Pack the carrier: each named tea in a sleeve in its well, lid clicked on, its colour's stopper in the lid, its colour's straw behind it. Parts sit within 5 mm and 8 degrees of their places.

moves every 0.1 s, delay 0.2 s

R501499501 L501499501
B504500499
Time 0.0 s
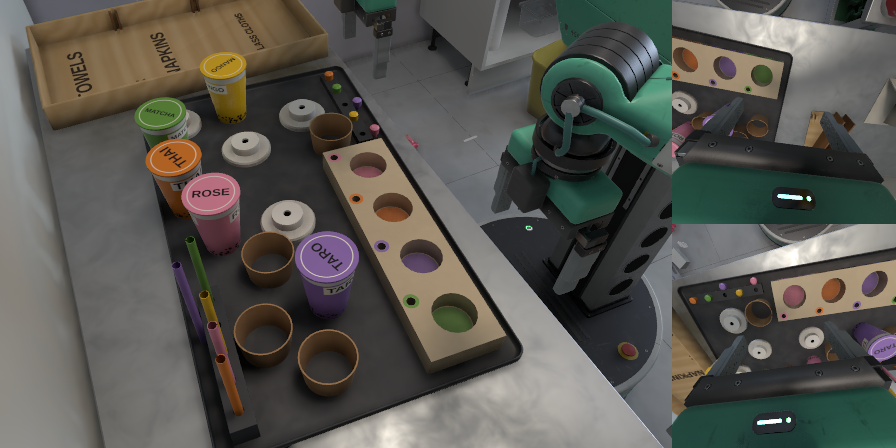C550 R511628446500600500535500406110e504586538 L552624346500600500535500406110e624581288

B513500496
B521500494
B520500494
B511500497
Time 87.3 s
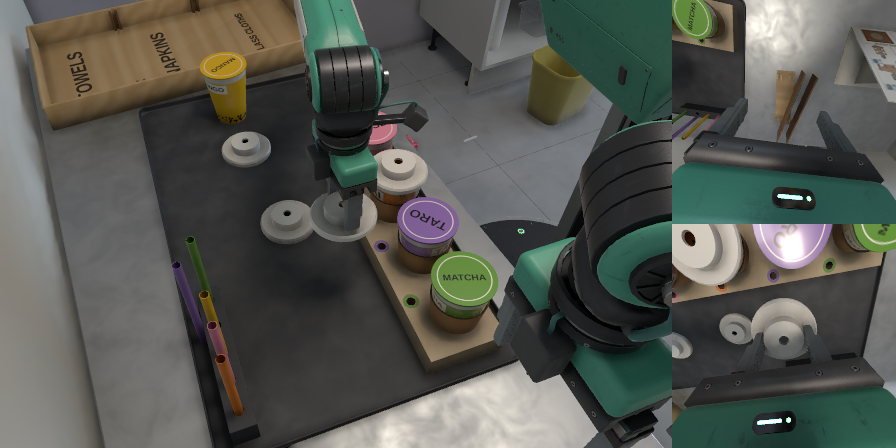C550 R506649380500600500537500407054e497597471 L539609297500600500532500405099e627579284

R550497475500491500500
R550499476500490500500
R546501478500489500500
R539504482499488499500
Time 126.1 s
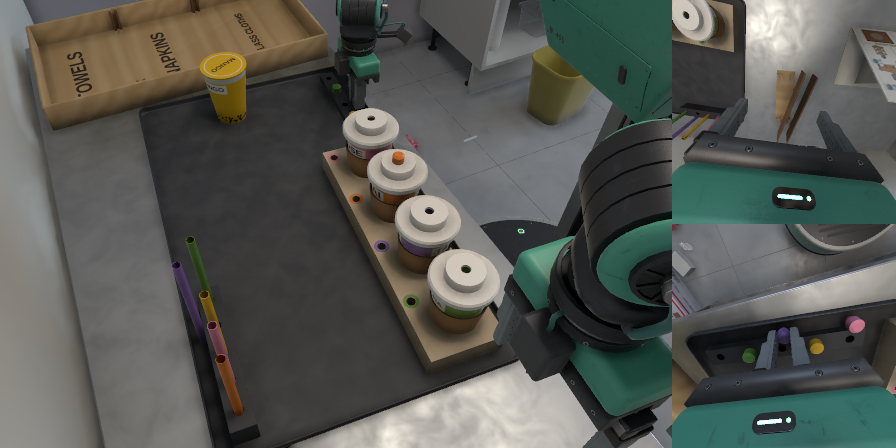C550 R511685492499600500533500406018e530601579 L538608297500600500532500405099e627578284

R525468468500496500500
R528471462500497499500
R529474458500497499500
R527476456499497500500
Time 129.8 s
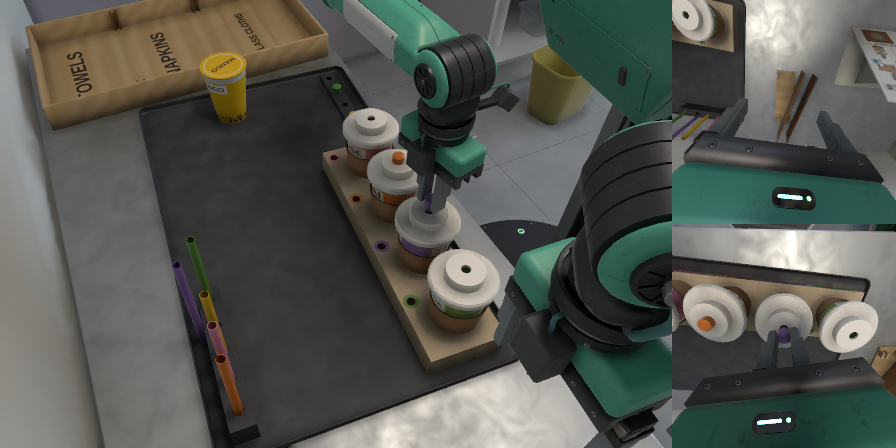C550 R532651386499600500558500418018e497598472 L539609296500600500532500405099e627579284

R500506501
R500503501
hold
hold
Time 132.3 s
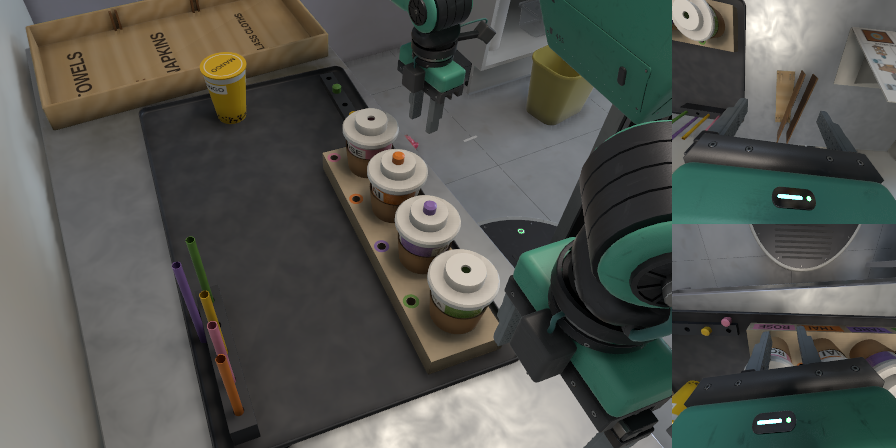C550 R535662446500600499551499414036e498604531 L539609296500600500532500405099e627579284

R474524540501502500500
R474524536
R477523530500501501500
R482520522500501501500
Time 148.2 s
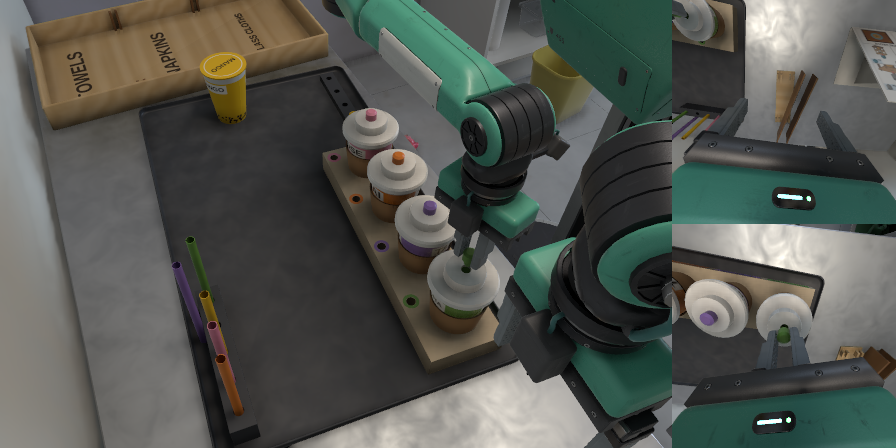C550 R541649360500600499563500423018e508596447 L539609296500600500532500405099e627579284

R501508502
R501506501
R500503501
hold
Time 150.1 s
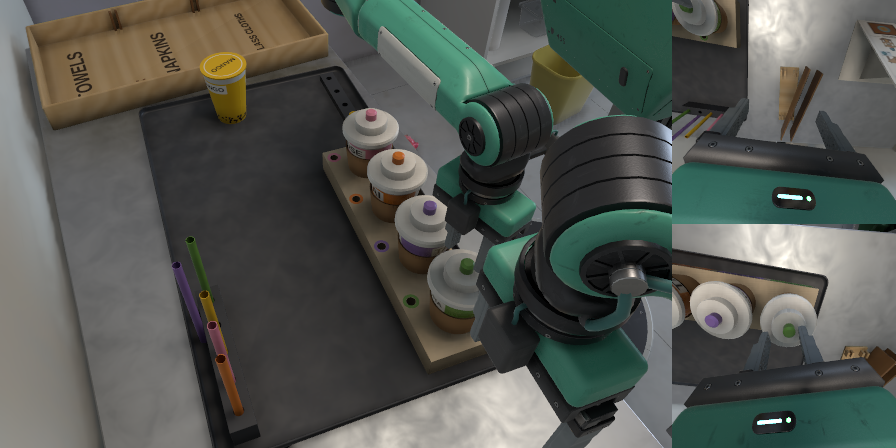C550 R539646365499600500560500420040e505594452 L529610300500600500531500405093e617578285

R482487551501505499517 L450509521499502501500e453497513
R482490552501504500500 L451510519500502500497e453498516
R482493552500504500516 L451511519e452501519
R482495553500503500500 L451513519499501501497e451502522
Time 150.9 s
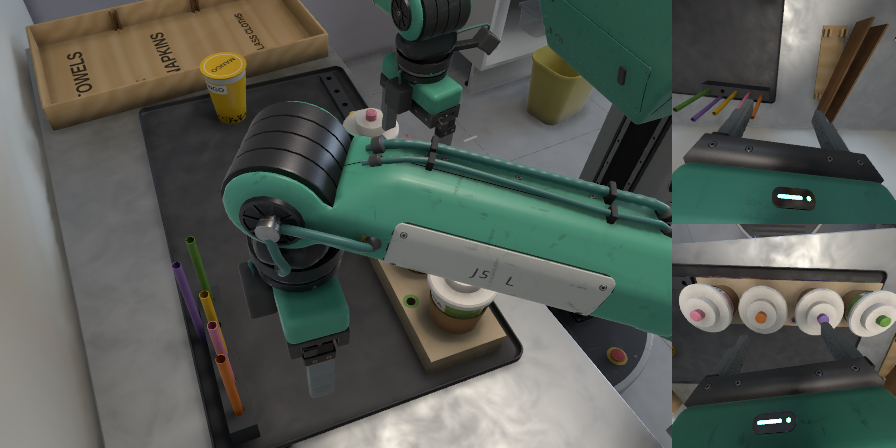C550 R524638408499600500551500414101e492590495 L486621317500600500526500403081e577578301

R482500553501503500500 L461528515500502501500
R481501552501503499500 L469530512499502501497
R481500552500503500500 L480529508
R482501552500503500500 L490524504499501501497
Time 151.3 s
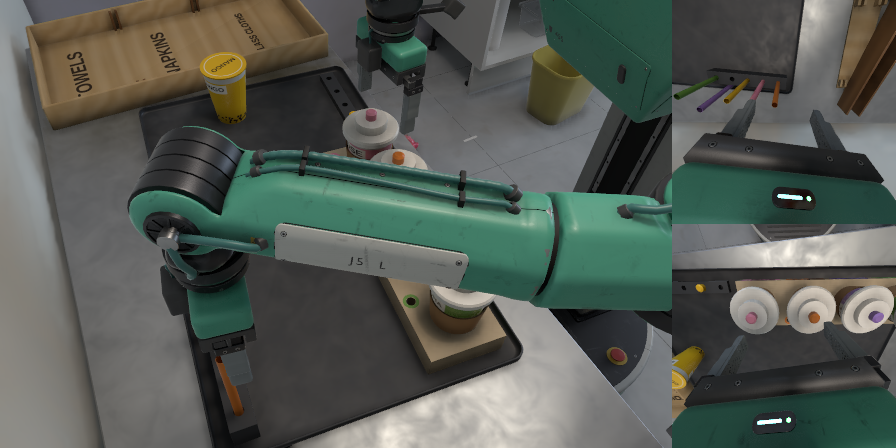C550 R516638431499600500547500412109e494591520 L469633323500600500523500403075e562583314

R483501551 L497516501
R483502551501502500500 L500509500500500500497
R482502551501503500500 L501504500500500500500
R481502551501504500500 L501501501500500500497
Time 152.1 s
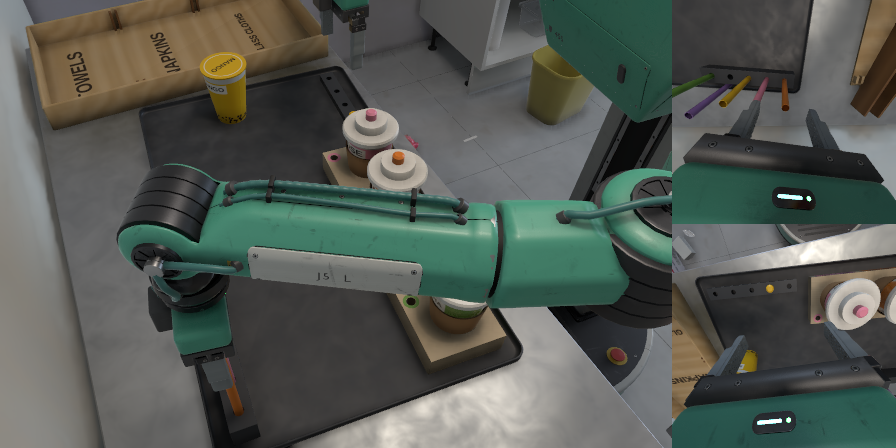C550 R500641475500600499539499408109e516592567 L466641325499600499522499403063e559587317

R483504548500504501500
R485503543500504500500 L501499500500500500497
R488502535501504500500
R492502525501504500500 L501499500500500500497
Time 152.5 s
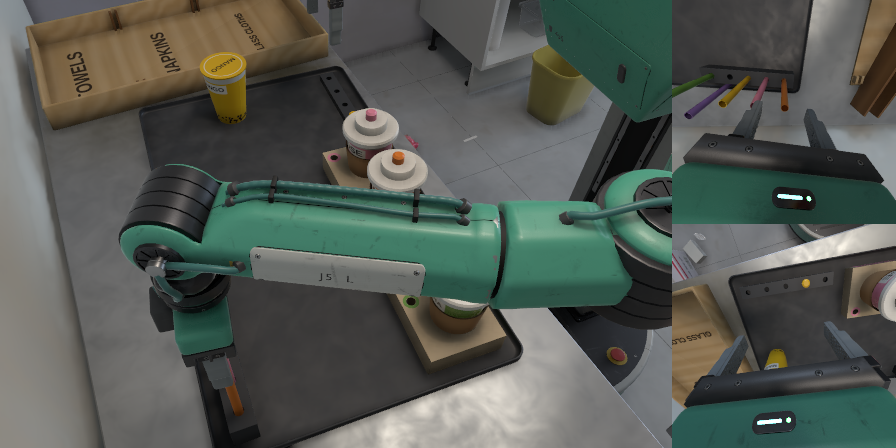C550 R493642496500600499534499406109e532591581 L466641325499600499522499403057e559587317

R495501515500504500500
R498499507 L502499499500500500497
R500499503 L502499499
R501499500501501501500 L502499499500500500497
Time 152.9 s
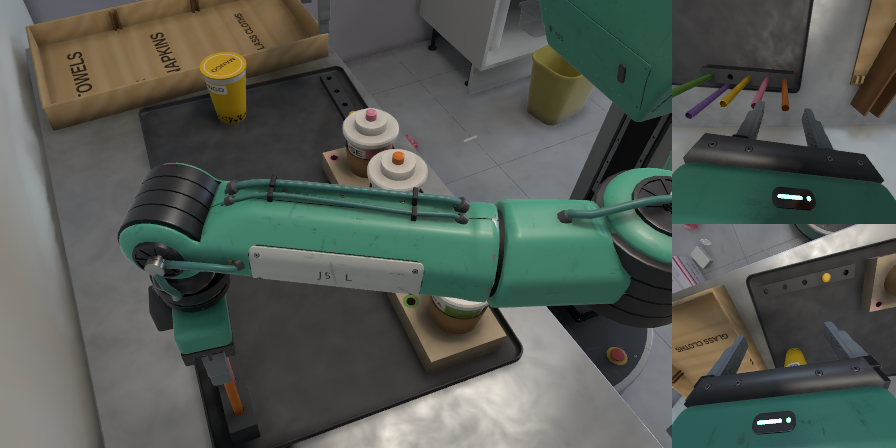C550 R491643504500600499529499404109e537590585 L466641325500600499522499403051e559587317

L501499500
R501499499500500500500 L501499500500500500497
hold
L502499500500500501497
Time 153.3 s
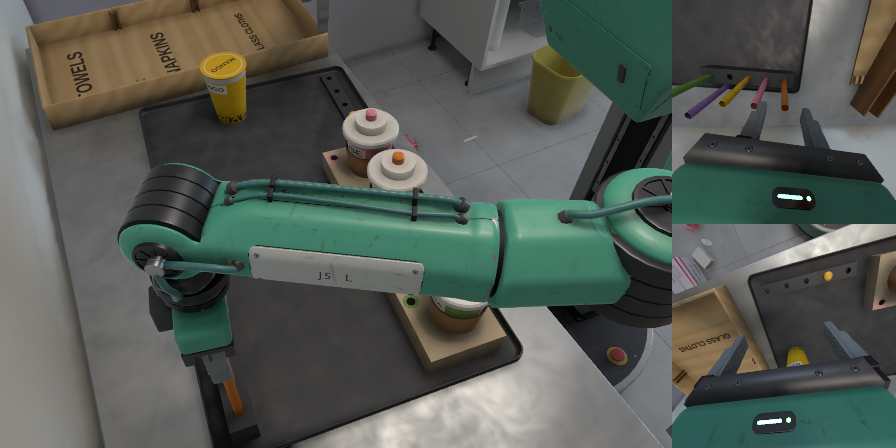C550 R490643504499600500528500404109e537590585 L466641325500600499522499403045e559587317

hold
L502500499500500500497
hold
L501499500500500500497
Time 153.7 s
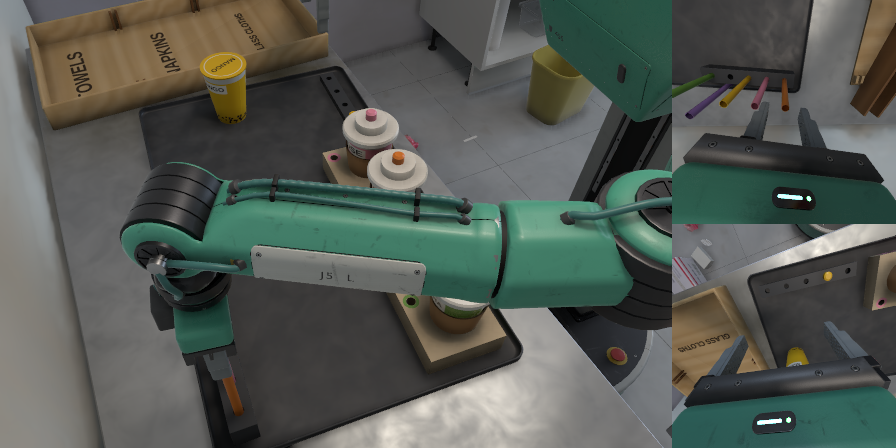C550 R490643504499600500528500404109e537590585 L466641325499600499522499403039e559587316

R502499498
L501499500500500500497
hold
R501499499 L502499500500500500497
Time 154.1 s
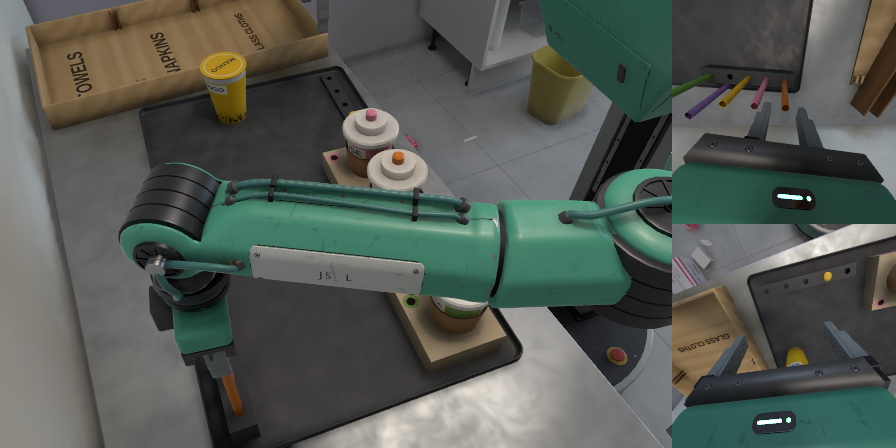C550 R491643504499600500528500404109e537590585 L466641325499600499522499403033e559587317

hold
L502500499
L501504498501500500500
L501509498
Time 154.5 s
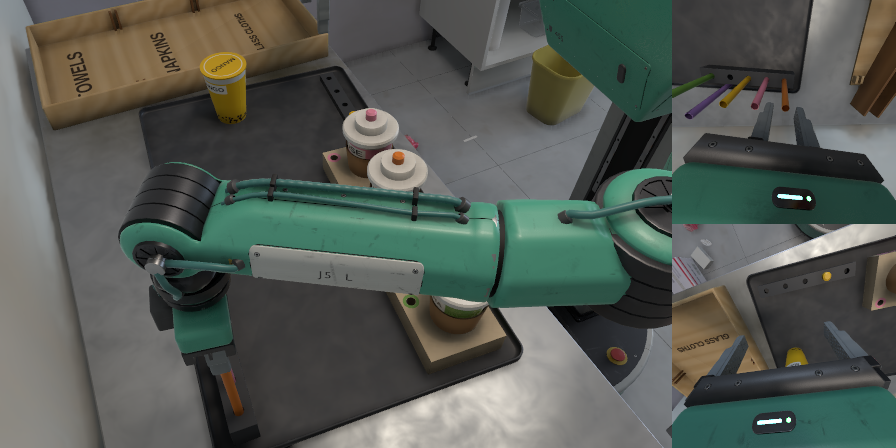C550 R491643504499600500528500404109e537590585 L466641325499600499522499403030e559588317

L502515499501500500500e499505502
Re498498500 L502519499501500500497
L502517499
L502513499500500500486
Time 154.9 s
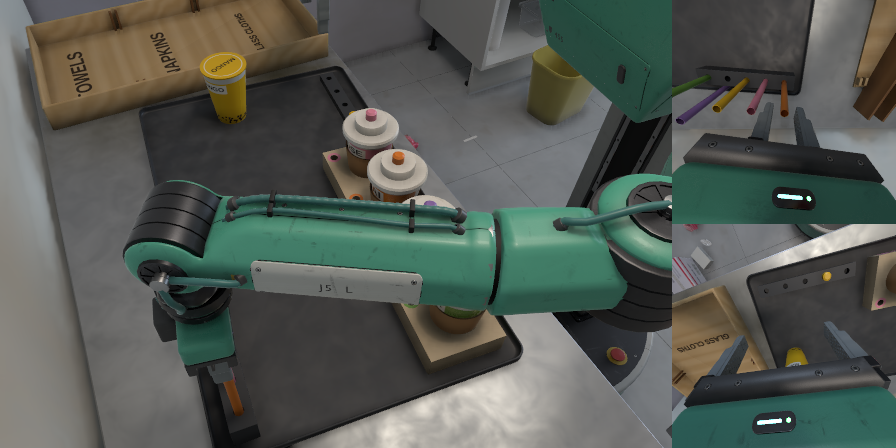C550 R491643504500600500528500404109e537590585 L466648324500600500523500403027e559590317

L501509499
L501505500
hold
hold
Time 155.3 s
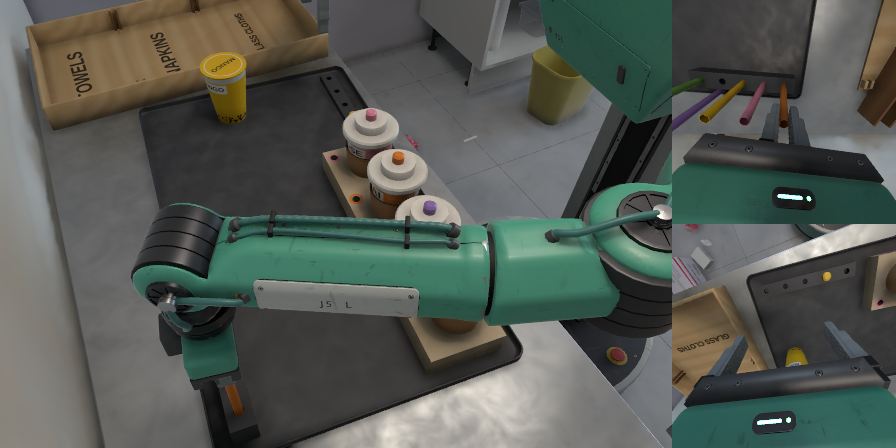C550 R491643504500600500528500404109e537589585 L466652324500600500523500403013e559592317

hold
hold
hold
L502499498
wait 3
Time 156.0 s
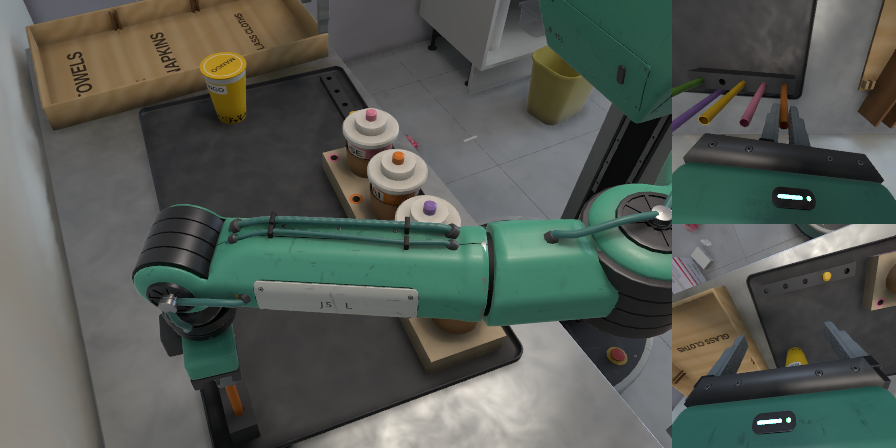C550 R491643504500600500528500404109e537589585 L466652324500600500522500403013e559592317

L502499500500500501497
hold
hold
hold
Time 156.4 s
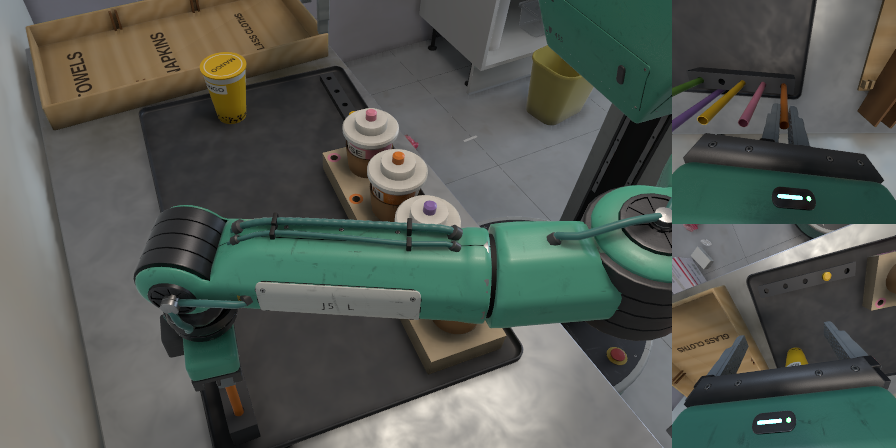C550 R491643504500600500528500404109e537589585 L466652324499600500523500403011e560592316

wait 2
L501491499
L501482499
L502471500
L503466503500499500500
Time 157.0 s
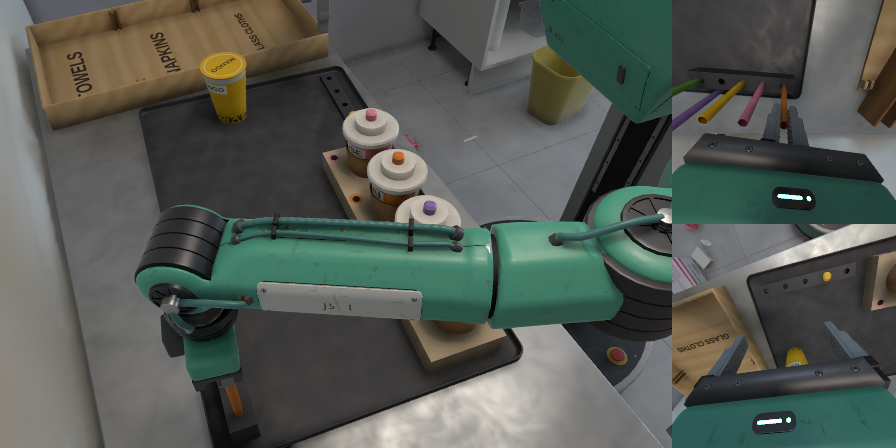C550 R491643504500600500528500404109e537589585 L466650323499600500523500403010e560591316

L507469513500496500500
L512476526500492500500
L517483538500491500500e504492495
L520487546500492500500e504492496
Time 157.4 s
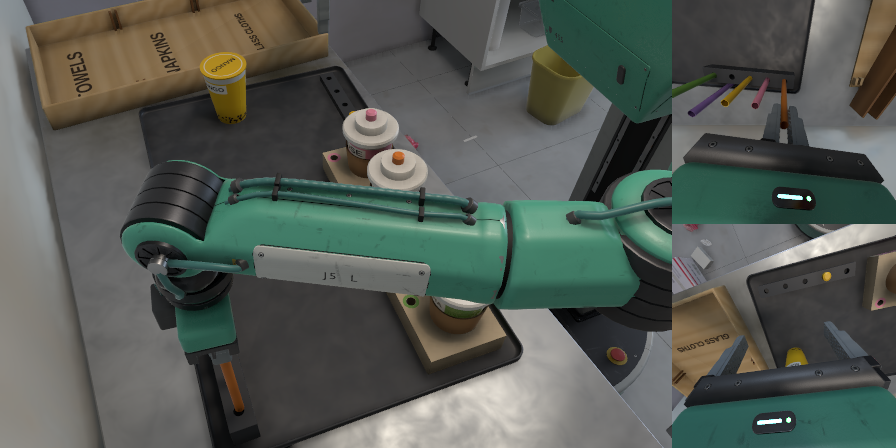C550 R491643504500600500528500404109e537589585 L468638327499600500526500404010e561585314

L522490551500493500500e502496498
L523493552500494499500e501499500
L523495552501494499500e497499503
L523497552501494500500e495499505
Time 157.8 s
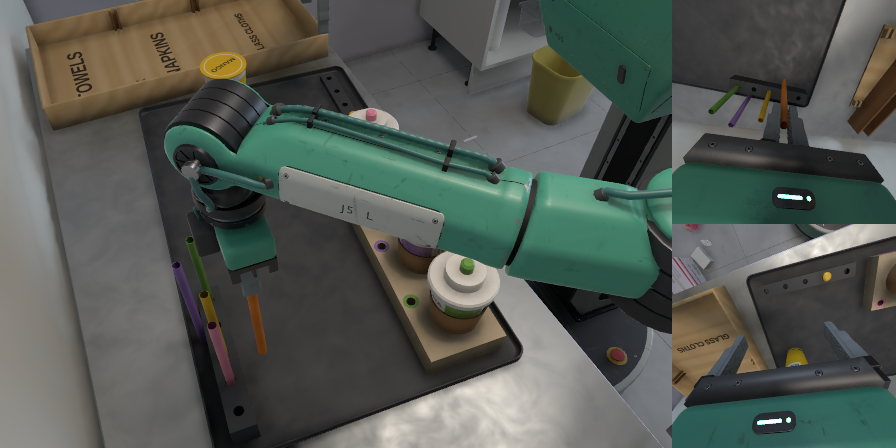C550 R491643504500600500528500404109e537589585 L476632347499600499538500407010e563583313

L523497552501495500500e493500507
L522497552500495500500e489499511
L522499552500495500500e488498513
L523500552501495500500
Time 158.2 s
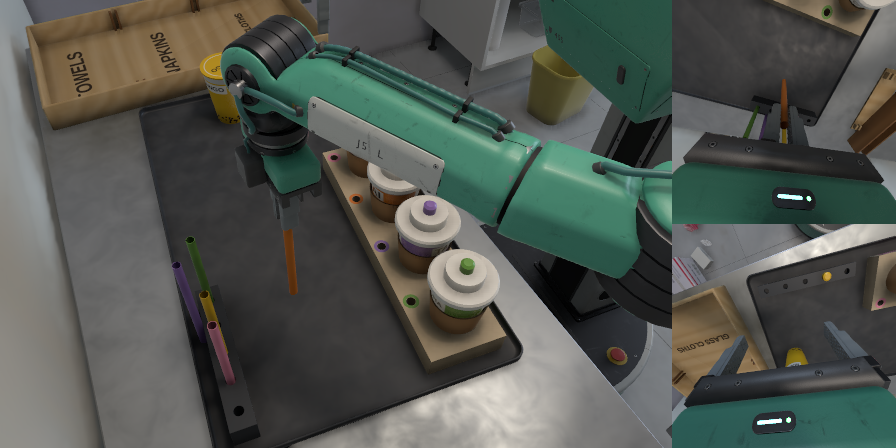C550 R491643504500600500528500404109e537589585 L486631369499600500545500411010e561582315

L523501551501495499500
L523502551500495499500
L523504551500494500500
L522505550501493500500
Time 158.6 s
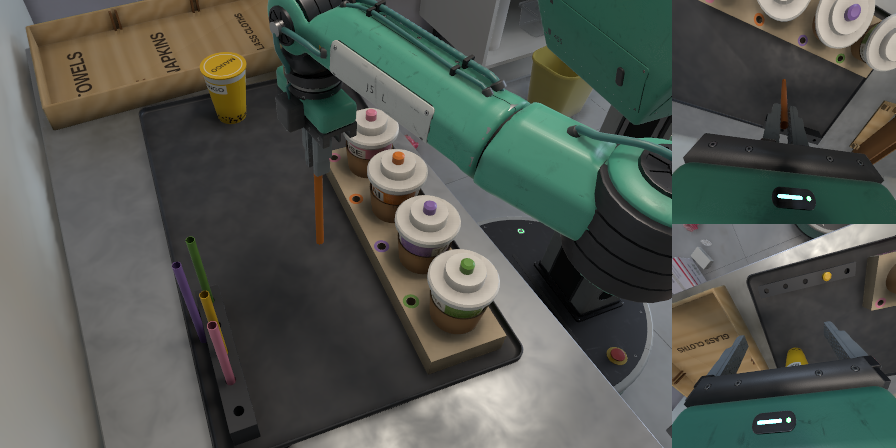C550 R491643504500600500528500404109e537590585 L496632392500600499552500415010e555582322

L520508546501493500500
L518510540500493500500
L513511528500494500500e489502517
L509511517500494500500e493503511
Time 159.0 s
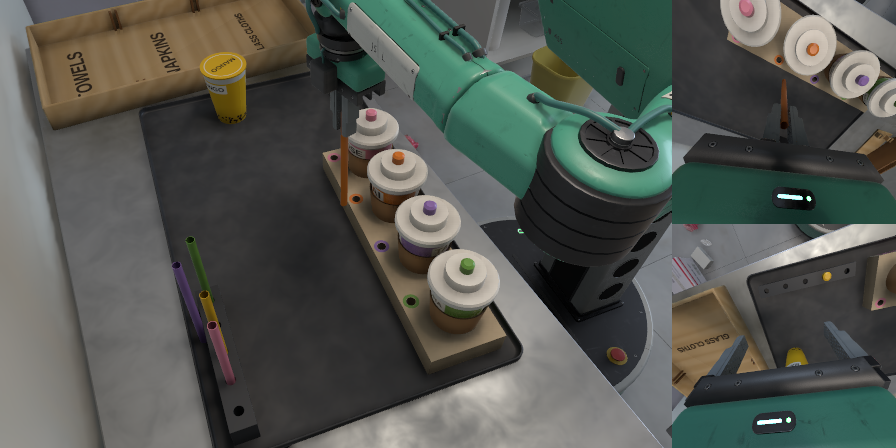C550 R491643504500600500528500404109e537590585 L505635412500600499560500420010e548584332

L505509507
L503506502501498500500
L501502499
hold
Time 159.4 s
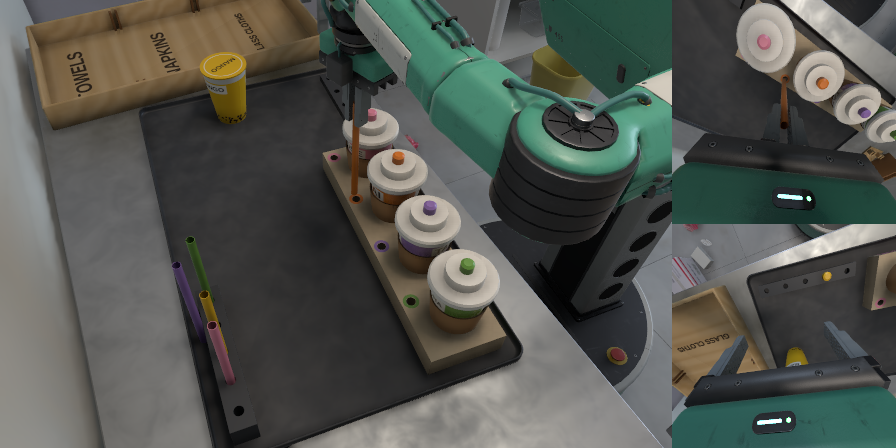C550 R491643504499600500528500404109e537589585 L508639419500600499566499425010e546585335

hold
L503502498
L504505497
L503507498
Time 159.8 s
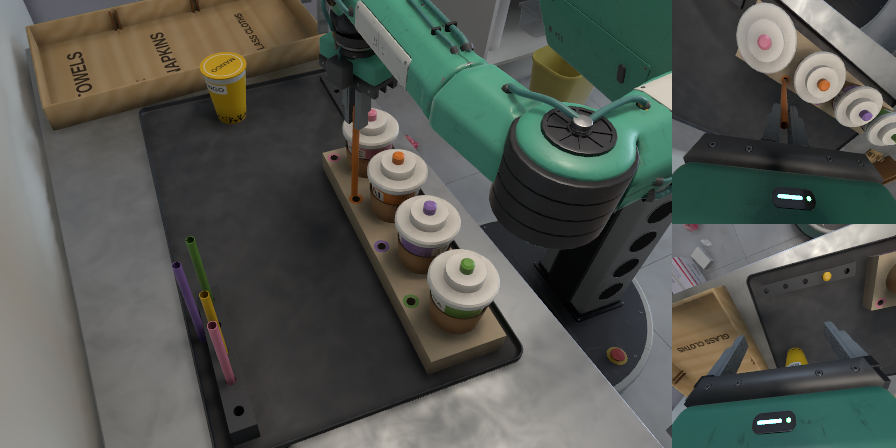C550 R491643504500600500528500404109e537589585 L508640419500600500566500425010e547585334

L502508499
L502511500
L502514499
L501515499
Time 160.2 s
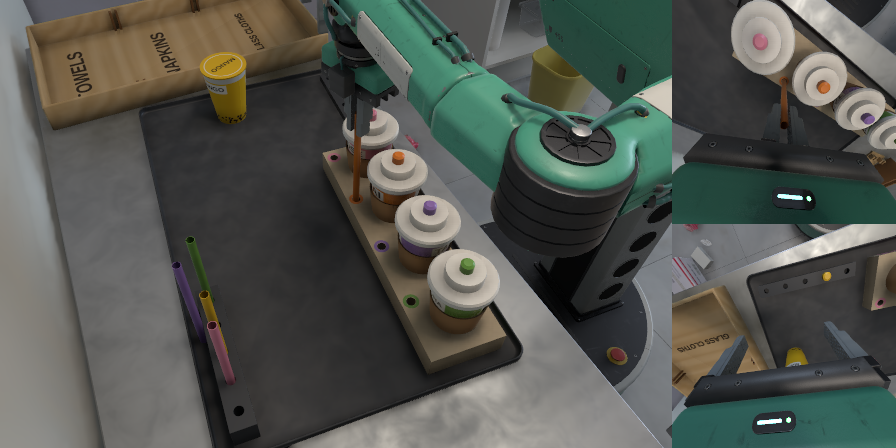C550 R491643504500600500528500404109e537589585 L509644418500600500566500425010e547588334

L501515499
L501511500
L501506500
hold
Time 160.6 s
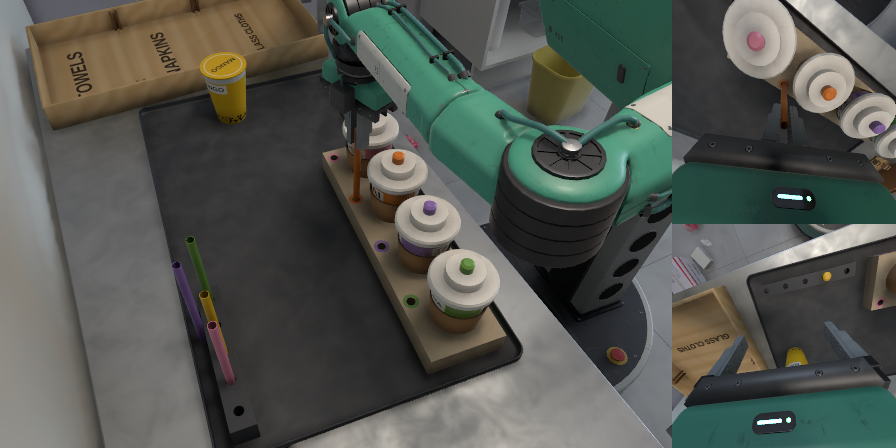C550 R491643504500600500528500404109e537589585 L509650418500600500566500425010e547591334

L502500499
hold
hold
L501499500499500500518
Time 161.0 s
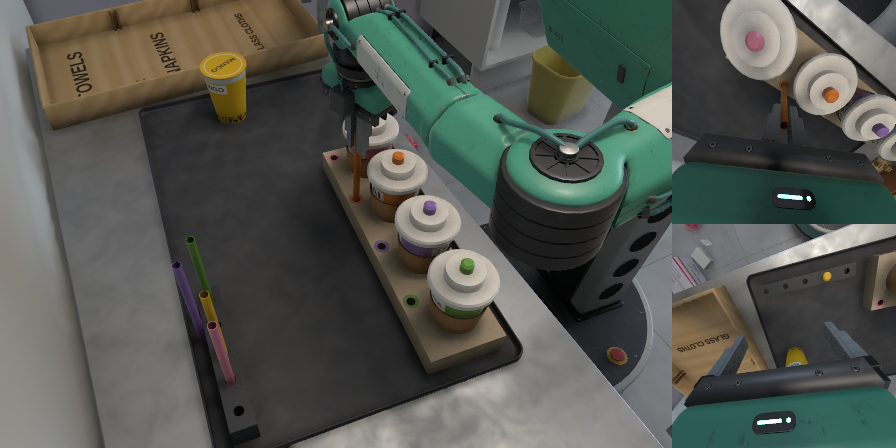C550 R491643504500600500528500404109e537589585 L509651418500600500566500425010e547592334

hold
hold
hold
L501498499
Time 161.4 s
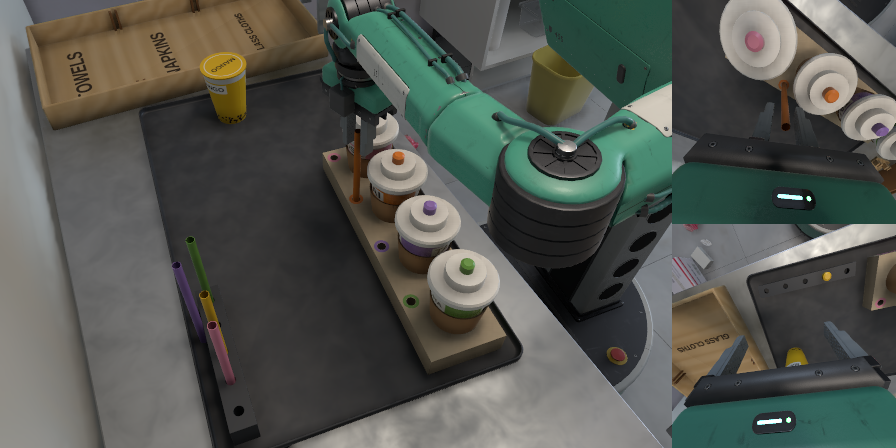C550 R491643504500600500528500404109e537589585 L509651418500600499566499425028e547592334

L499492497501502501500
L495484492501503501500
L484479480500503500500
L473479469500504500500e505487490
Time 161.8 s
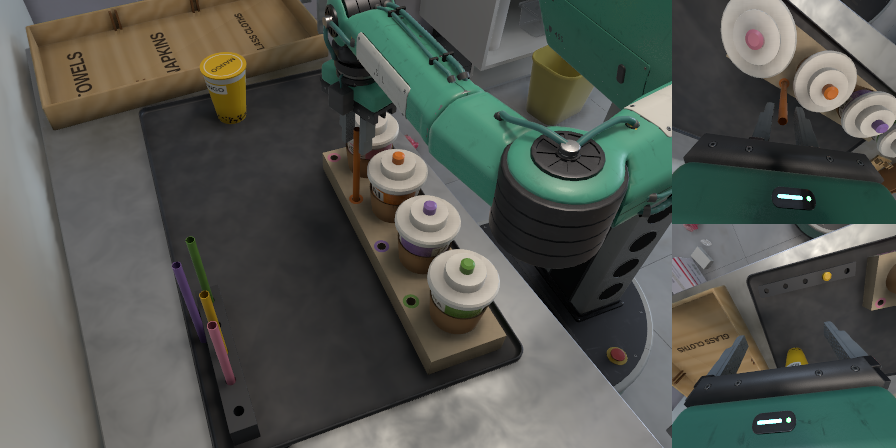C550 R491643504500600500528500404109e537589585 L508648417499600500564500424028e547590333

L467482462500504500500e507489489
Re499499500 L465484459500504500500e506491492
L464487458500503500500e505494493
Re499503499 L463489458500503500500
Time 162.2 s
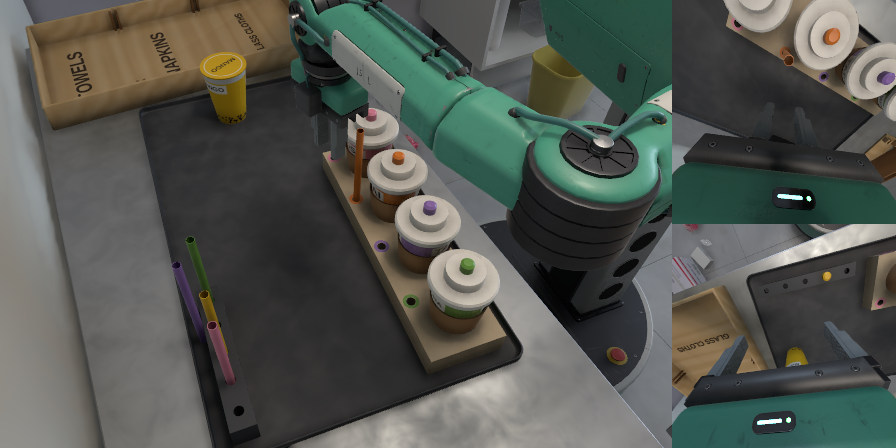C550 R491643504500600500528500404109e537589585 L494640402500600500560500420028e550585328

L463491458500503501500
L464493458500503501500
L463493457499503501500e494495508
L463495457499503500500e493494512
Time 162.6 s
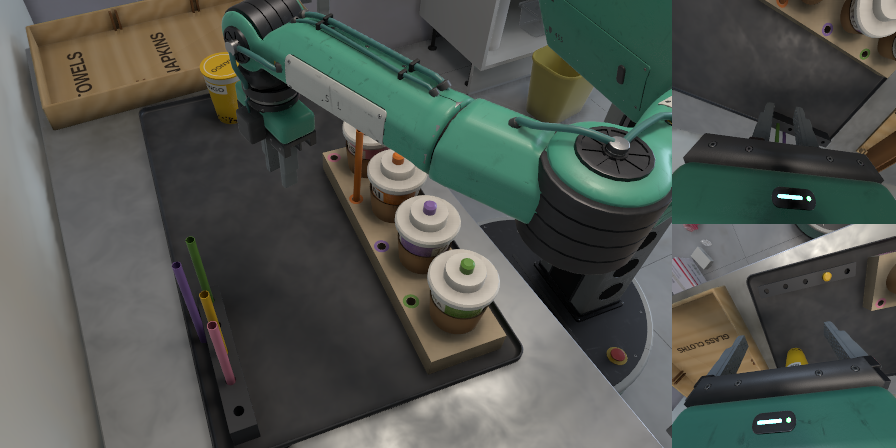C550 R491643504500600500528500404109e537589585 L477637385500600500556500417028e551585328

L463497458500503501500
L464500460500504501500
L467503462500504501500
L471506467499504501500
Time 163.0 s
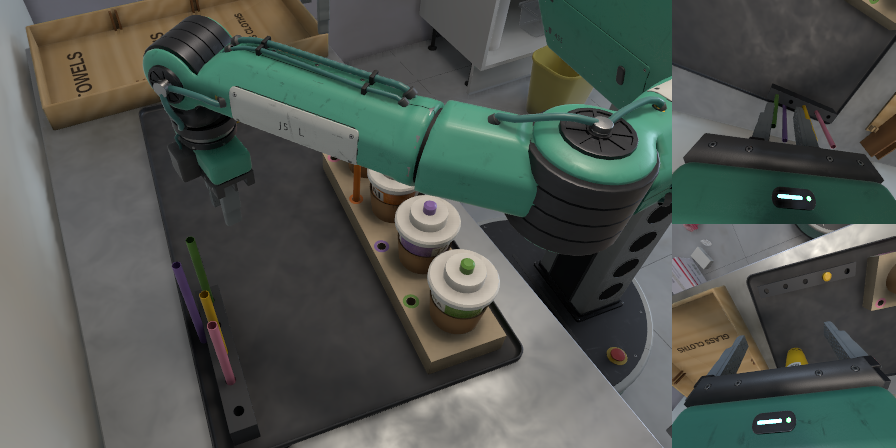C550 R491643504500600500528500404109e537590585 L460636367500600500552500415028e547583333

L479509476499503501500
L487510485499503501500
L495509493
L500506498500501500500
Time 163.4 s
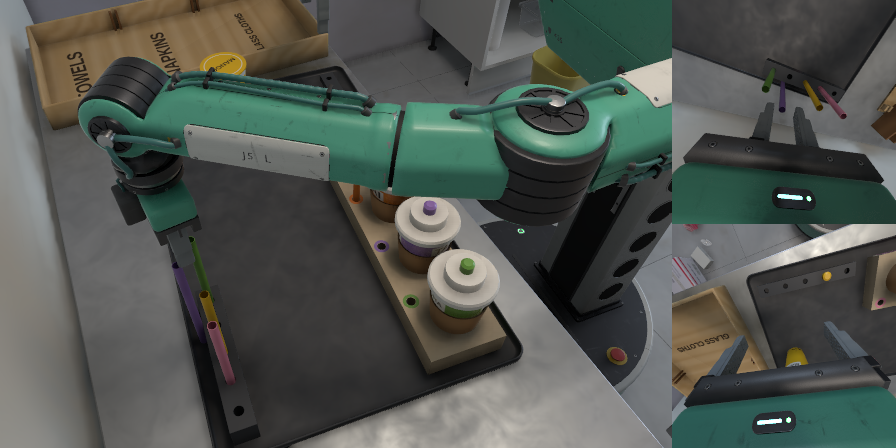C550 R490643504500600500528500404109e537590585 L450639356500600500548500412028e542586342

L502503500500501500500
hold
hold
hold
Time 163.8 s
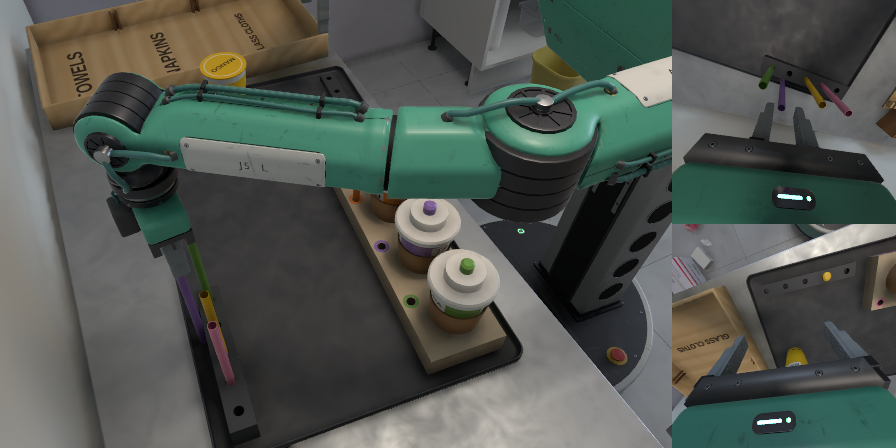C550 R491643504500600500528500404109e537590585 L449641356500600500546500411028e542587343

L501505500
L500511500
L500517501
L500518501
L501517500
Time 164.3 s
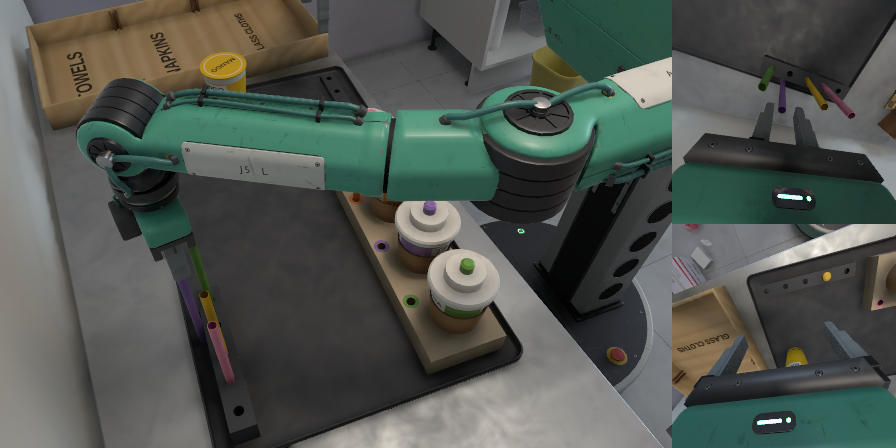C550 R491643504500600500528500404109e537590585 L449645356500600500546500411028e542589344

L502513500500500500484e498505507
L502508500
L502504500
hold
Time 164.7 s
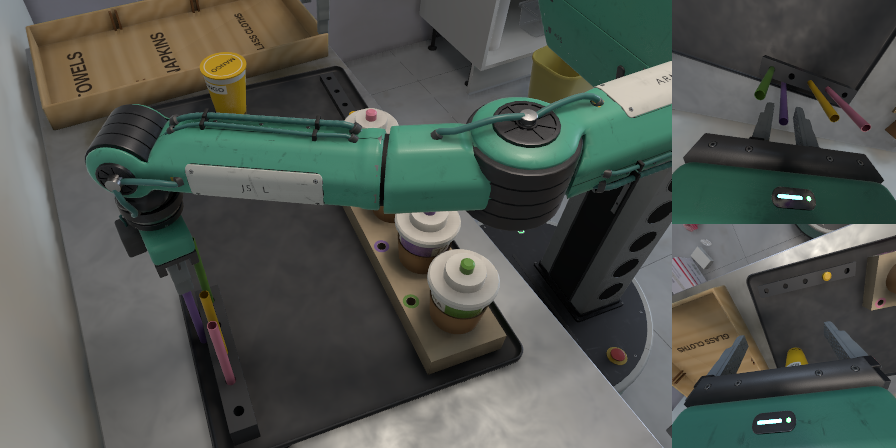C550 R490643504499600500528500404109e537589585 L448651356500600500546500411013e541591346

hold
hold
hold
hold
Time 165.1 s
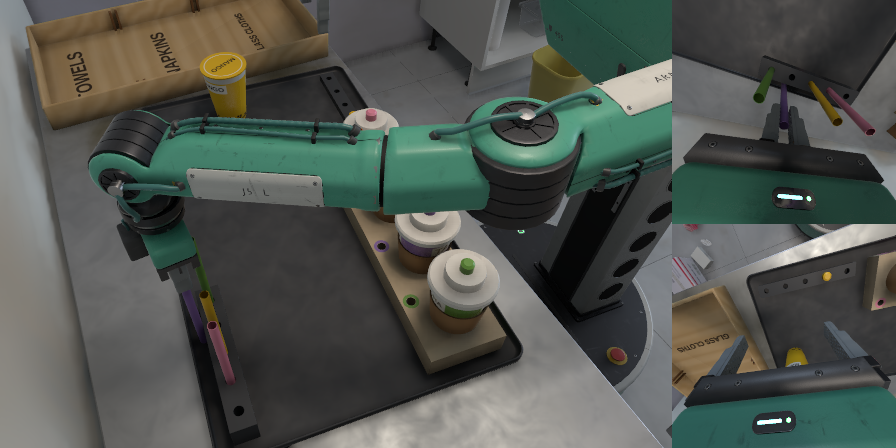C550 R491643504500600500528500404109e537589585 L448652356500600500546500411012e541592346

hold
L502499499500500500497
hold
L502499500
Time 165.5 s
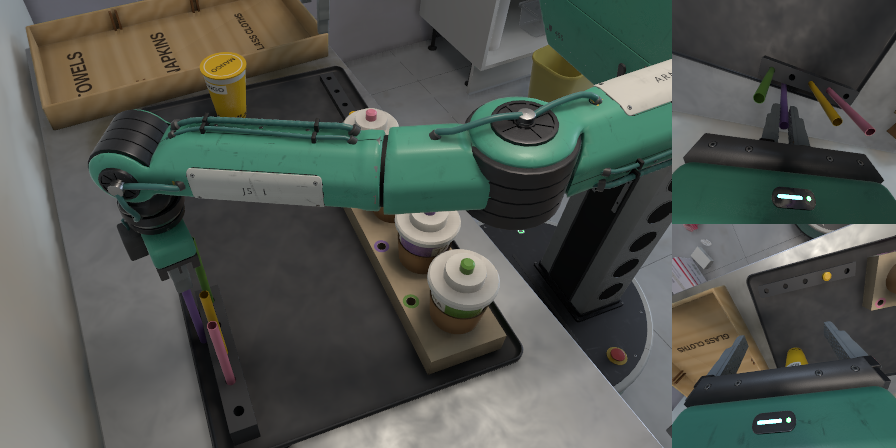C550 R491643504500600500528500404109e537589585 L448652356500600500546500411012e541592346

hold
hold
hold
hold
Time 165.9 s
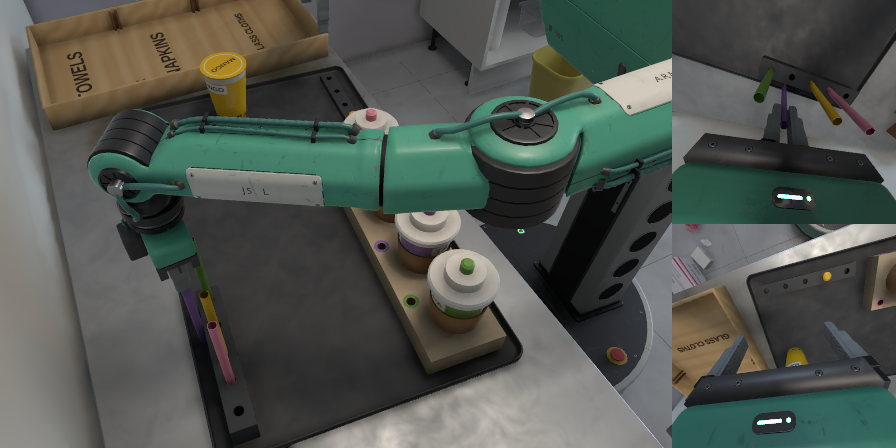C550 R491643504500600500528500404109e537589585 L448652356500600500546500411009e541592346

hold
L502491500
L502482500
L502471499
